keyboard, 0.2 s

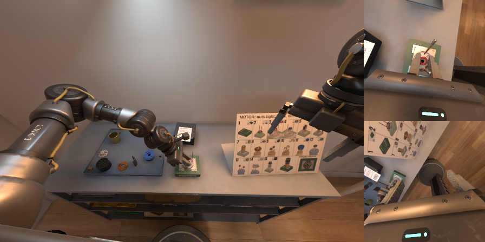R 299 250 195, 0 100 0, 70 0 -71, 110. L 30 525 295, 60 80 -2, -2 -1 -100, 20. Base. Camera 589, 0 67 74, 100 0 0

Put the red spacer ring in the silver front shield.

L> f3 x20
